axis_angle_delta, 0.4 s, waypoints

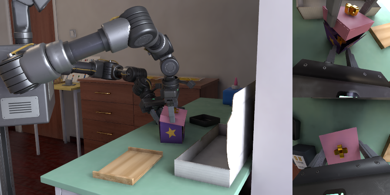R 615 -76 113, 13 13 -98, -43 -88 -18, 98. L 586 2 68, 26 -72 -64, -94 -34 0, 30. Base. Camera 231 -1219 413, 22 96 -19, 97 -23 -2

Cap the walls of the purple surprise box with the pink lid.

right position: -0.5 1.3 0.1; rotation: -0.92 -0.32 0.24 2.1; gripper: 9.6
left position: 0.2 -0.4 0.1; rotation: -0.05 -0.96 0.27 0.3
